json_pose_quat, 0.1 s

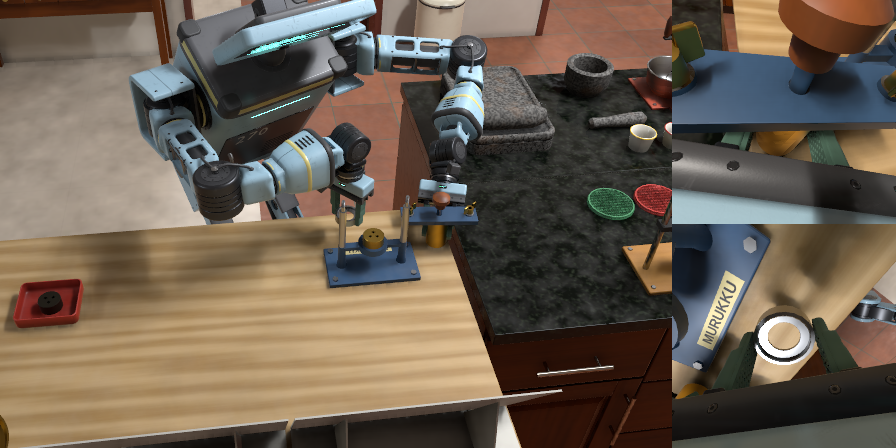R 445 8 66, 0 0 -100, -96 -29 0, 58. L 596 161 41, 60 -63 -49, -73 -68 -1, 47. Base. Camera 1491 -806 1240, -59 44 -67, 59 81 2
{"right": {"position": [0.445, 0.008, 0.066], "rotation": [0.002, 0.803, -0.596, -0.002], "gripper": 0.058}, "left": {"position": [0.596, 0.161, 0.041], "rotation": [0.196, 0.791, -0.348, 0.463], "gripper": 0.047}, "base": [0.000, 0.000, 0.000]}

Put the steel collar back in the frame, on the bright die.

{"right": {"position": [0.468, 0.013, 0.115], "gripper": 0.048}, "left": {"position": [0.595, 0.161, 0.044], "rotation": [0.197, 0.790, -0.348, 0.465], "gripper": 0.037}}
